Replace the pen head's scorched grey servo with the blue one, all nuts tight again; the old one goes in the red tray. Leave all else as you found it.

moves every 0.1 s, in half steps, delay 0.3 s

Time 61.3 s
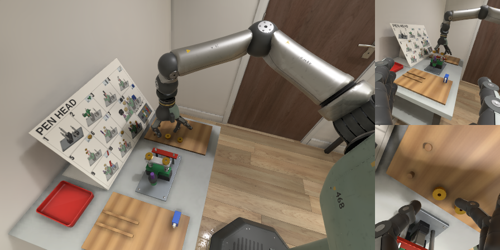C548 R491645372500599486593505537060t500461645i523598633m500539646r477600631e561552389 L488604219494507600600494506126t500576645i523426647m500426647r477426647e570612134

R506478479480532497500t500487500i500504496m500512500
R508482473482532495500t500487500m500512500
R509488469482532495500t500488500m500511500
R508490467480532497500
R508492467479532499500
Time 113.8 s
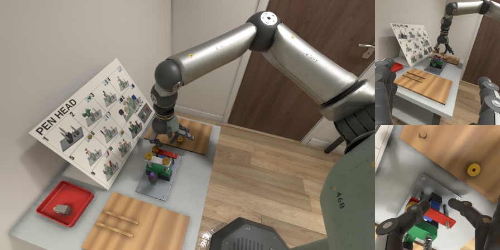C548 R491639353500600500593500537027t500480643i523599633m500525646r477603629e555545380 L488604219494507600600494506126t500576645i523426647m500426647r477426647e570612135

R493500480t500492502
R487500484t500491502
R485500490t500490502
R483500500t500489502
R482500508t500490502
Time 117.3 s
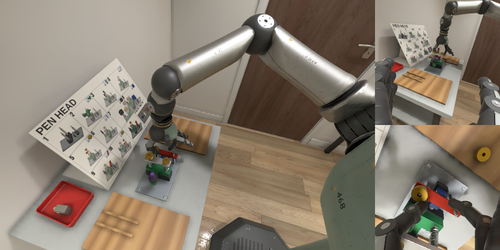C548 R488639346500600500593500538035t500472645i523599632m500525646r477603629e551546376 L488604218494507600600494506126t500576645i523426647m500426647r477426647e570612134

R490498537t500502500
R490498543t500505499
R479500522t500507499
R467500490t500506499
R484498458t500505499e477496466
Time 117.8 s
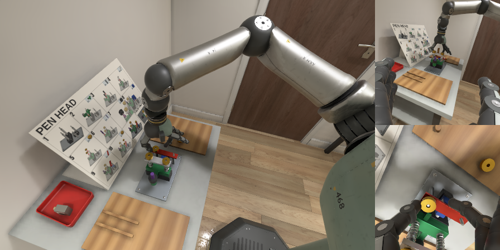C548 R484639352500600500593500537041t500466646i523599632m500525646r477603629e551546376 L488604219494507600600494506126t500576645i523426647m500426647r477426647e570612134

R515498444
R536498473
R539498515
R518498548
R493500557
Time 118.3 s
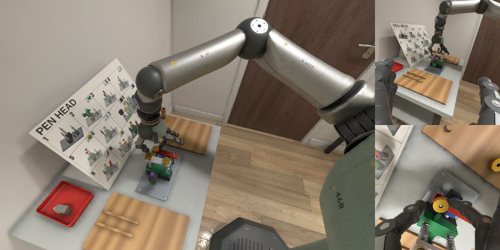C548 R481639346500600500593500537034t500473645i523599632m500525646r477603629e547546371 L488604218494507600600493506126t500576645i523426647m500426647r477426647e570611135

R476502536t500507499
R467500496t500508499
R485496460t500503499
R512498445t500501500
R534500472
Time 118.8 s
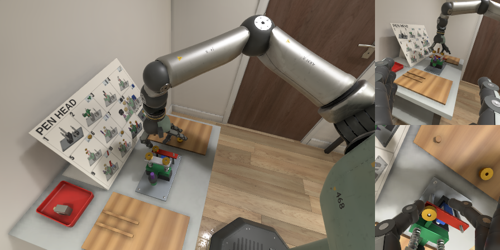C548 R481640353500600500593500537034t500472645i523599632m500525646r477603629e548547373 L488604219494507600600494506126t500576645i523426647m500426647r477426647e570612135

R541500516
R519498546
R493498557
R475500538
R467500496t500508498
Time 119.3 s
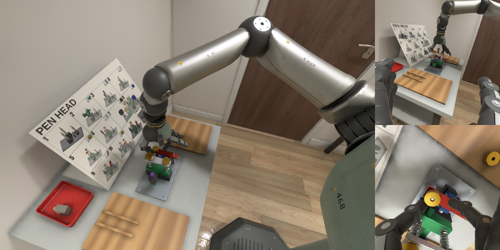C548 R485639347499600500593501538037t500470646i523599632m500525646r477603629e551546376 L488604218494507600600494506126t500576645i523426647m500426647r477426647e570612134

R484498458t500503499
R513498443t500501500
R535498475
R541498516
R518500548
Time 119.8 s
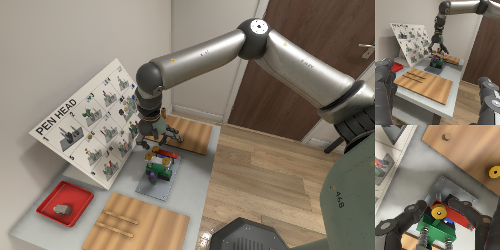C548 R480639348500600500593500537032t500474645i523599632m500525646r477603629e547547371 L488604219494507600600493506126t500576645i523426647m500426647r477426647e570612135

R495500558
R492502548
Rt500508498
Rt500503499
hold
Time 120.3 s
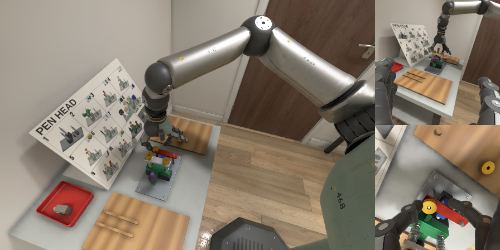C548 R484639354500600500593500537037t500470646i523599632m500525646r477603629e551547377 L488604219494507600600493506126t500576645i523426647m500426647r477426647e570612134

hold
Rt500499500
hold
R501500503
hold
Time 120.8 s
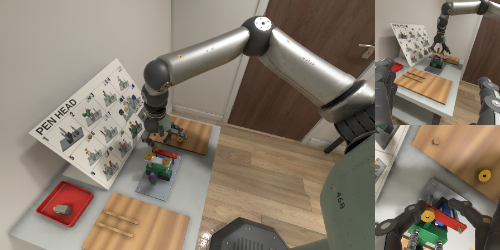C548 R484639355500600500593500537033t500474645i523599632m500525646r477603629e551547377 L488604219494507600600494506126t500576645i523426647m500426647r477426647e570612134

hold
hold
R485498490
R469498473
R487500455e477496466
R516500446
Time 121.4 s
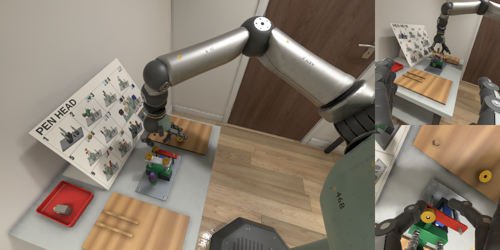C548 R482639354500600500593500537033t500474645i523599632m500525646r477603629e550547375 L488604219494507600600494506126t500576645i523426647m500426647r477426647e570611134

R536498477
R540498519
R518498548
R491498557
R477500532t500508499
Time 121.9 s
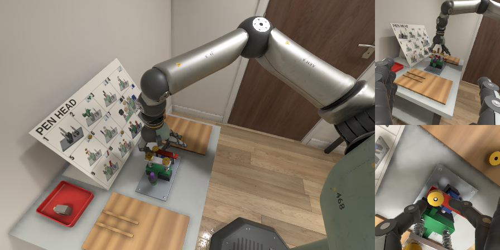C548 R485640347500600500593500537035t500472645i523599632m500525646r477603629e550546375 L488604218494507600600494506126t500576645i523426647m500426647r477426647e570612134

R472500494500496500500t500507499
R485500473500474500500t500503500
R501500475502454501500t500501500
R511500483502458501500
R510500491500470500500
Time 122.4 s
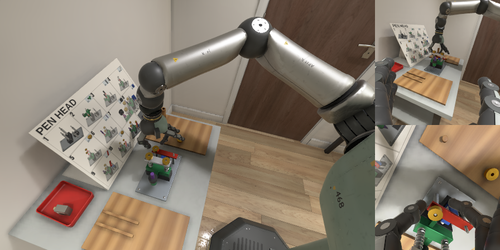C548 R480640351500600500590500545033t500474645i523599632m500525646r477603629e548546372 L488604219494507600600494506126t500576645i523426647m500426647r477426647e570612135

hold
R503500499500496500500
hold
hold
hold
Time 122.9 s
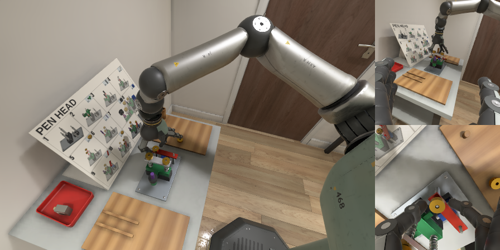C548 R481640348500600500577500564033t500474645i523599632m500525646r477603629e548545371 L488604219494507600600494506126t500576645i523426647m500426647r477426647e570612135

hold
hold
R504498501
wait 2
Rt500509500i500505495m500491500r500501499
Rt500520495m500485495
Rt500522493m500485495
Rt500523491i500505495m500485494
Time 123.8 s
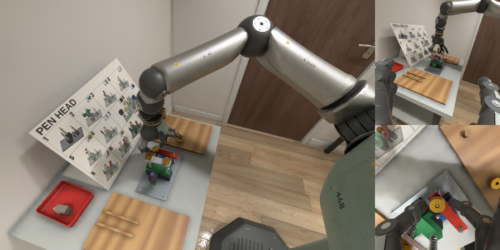C548 R482640348500600501577499564031t500475645i523599632m500524647r477603629e548545371 L488604219494507600600494506126t500576645i523426647m500426647r477426647e570612134

Rt500524489
Rt500525487i500505495m500485494
Rt500525486i500505495
Rm500483494
Ri500505495
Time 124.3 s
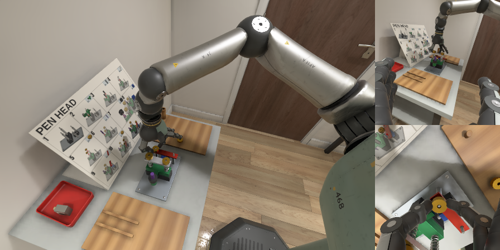C548 R481640348500600500577500564018t500485644i523600631m500521646r477603628e548545371 L488604218494507600600493506126t500576645i523426647m500426647r477426647e570612134

Rt500523487i500505495
hold
hold
R511498506498514499500
R511496506497530501500
R511496506498538499500
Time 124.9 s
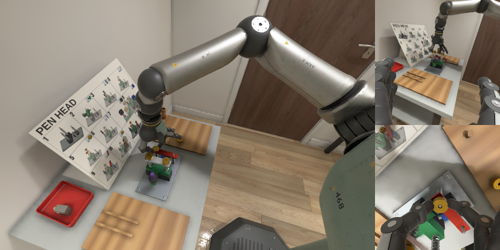C548 R481640347500600500577500564018t500486643i523602629m500522646r477603628e548545371 L488604219494507600600493506126t500576645i523426647m500426647r477426647e570612135

R511498506500538500500
R511498504500538500500
R511498504500538500500
R511498506499540497500
R511498506499538497500e498496495
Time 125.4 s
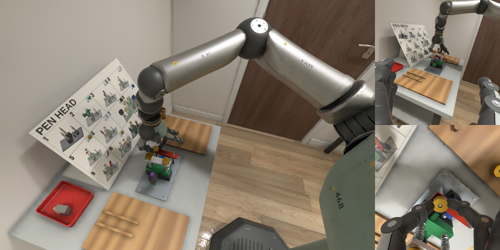C548 R481640348499600500591501541017t500486643i523603629m500521646r477603628e548547373 L488604219494507600600493506126t500576645i523426647m500426647r477426647e570612135

R511498504500538500500e498488493
R511498504500538500500e500494496
R511498504500540500500
R512498502501540498500
R512498502499538497500
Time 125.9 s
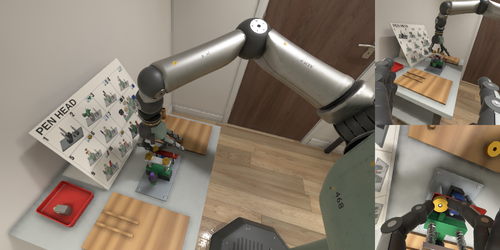C548 R480640348499600499600501507017t500486643i523603629m500521646r477603628e548546372 L488604219494507600600493506126t500576645i523426647m500426647r477426647e570612135

R512498502498536499500e498502499
R512498502500524500500
hold
hold
Rt500517491i500503498m500487496
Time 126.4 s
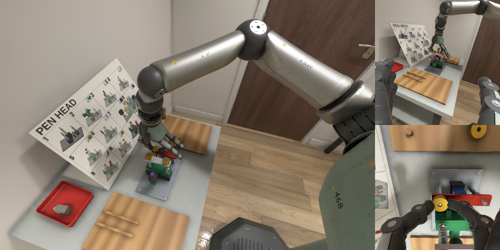C548 R480640348499600499597501475017t500486643i523603629m500521646r477603628e548547373 L488604219494507600600493506126t500576645i523426647m500426647r477426647e570612135

R513500501t500506498i500501499m500495499
Rt500499500i500499500m500501500
Ri500498502
Rt500501499i500500501m500502500
Rt500502499m500502500
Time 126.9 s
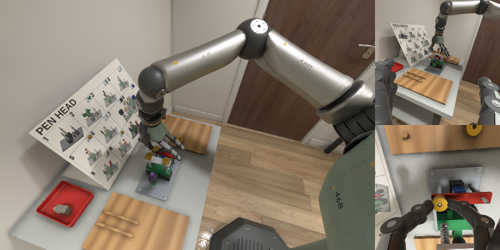C548 R481640348499600500596501473020t500484644i523603628m500521646r477603628e548547373 L488604219494507600600494506126t500576645i523426647m500426647r477426647e570612135

R505498504t500500499m500504500
R505492504t500493499m500507500
R508478507500490500500t500488500m500507500r500499501
R515466512500478500500t500486501
R527472525500470500500t500492501m500501500
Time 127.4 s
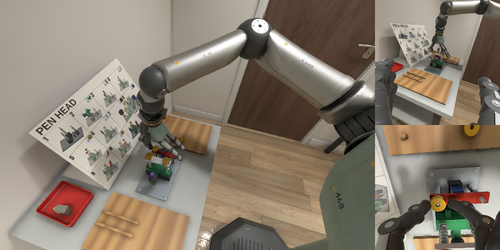C548 R481640348500600500596500473026t500481644i523602630m500524646r477603628e548547373 L488604219494507600600494506126t500576645i523426647m500426647r477426647e570612134

R540488536500464500500t500497501
R551504547500462500500
R557514552500462500500
R558518550500464500500
R557522547500464500500
